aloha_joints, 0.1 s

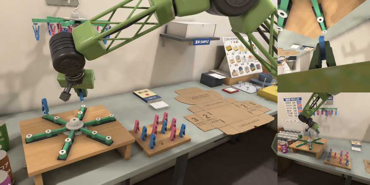R joints -10 47 72 -40 69 -69, 1022 29 168, 7 -60 -80, 99 12 -1, 12. Torso joints 553. Base. Camera 751 712 497, 8 -92 -40, -99 -11 7
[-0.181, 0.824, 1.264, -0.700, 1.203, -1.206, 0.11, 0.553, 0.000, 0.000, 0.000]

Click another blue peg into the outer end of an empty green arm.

[-0.181, 0.836, 1.274, -0.719, 1.166, -1.199, 0.00, 0.553, 0.000, 0.000, 0.000]
